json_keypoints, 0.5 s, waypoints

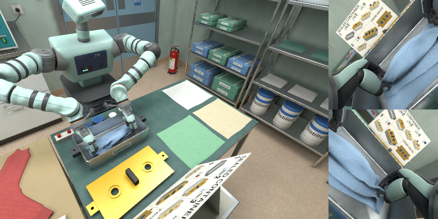R 579 -224 860, 5 0 -100, 100 1 5, 7, tips 14 34 102, 18 53 104, 3 55 104. L 576 -29 860, 5 0 -100, -100 -1 -5, 13, tips 13 -28 103, 17 -52 104, 3 -55 104. Base. Camera 1123 -320 1517, -56 52 -65, 64 76 6
{"right": {"points": [573.0, -224.2, 979.8, 565.1, -224.1, 859.3, 592.4, -223.9, 860.6], "thumb": [14.1, 34.2, 101.8], "index": [17.8, 53.4, 104.0], "middle": [3.4, 54.7, 103.8]}, "left": {"points": [569.8, -28.5, 979.8, 559.6, -28.8, 859.1, 592.7, -28.5, 860.8], "thumb": [13.4, -27.8, 102.5], "index": [17.3, -51.7, 103.9], "middle": [3.5, -55.3, 104.3]}, "base": [0.0, 0.0, 0.000]}

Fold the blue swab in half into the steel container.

{"right": {"points": [573.2, -224.2, 978.2, 561.8, -224.0, 857.6, 595.5, -223.8, 859.1], "thumb": [12.5, 28.9, 104.0], "index": [17.8, 56.4, 105.0], "middle": [3.5, 54.1, 104.6]}, "left": {"points": [570.0, -28.6, 979.3, 557.7, -28.9, 858.5, 595.1, -28.5, 860.5], "thumb": [12.4, -23.6, 104.0], "index": [17.4, -53.4, 105.5], "middle": [3.4, -54.9, 103.7]}, "base": [-0.1, 0.1, 0.000]}
